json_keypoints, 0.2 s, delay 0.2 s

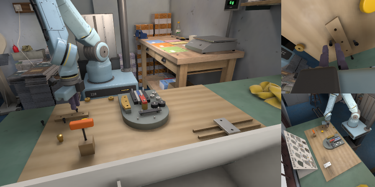R 441 -90 51, 0 0 -100, 94 -34 0, 17. Camera 1021 46 349, -88 19 -44, 23 97 -4
{"arm": {"points": [440.6, -89.9, 170.7, 423.4, -83.7, 50.7, 457.8, -96.3, 50.7]}}

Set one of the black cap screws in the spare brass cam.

{"arm": {"points": [442.1, -90.9, 158.0, 425.0, -84.8, 38.0, 459.5, -97.4, 38.1]}}
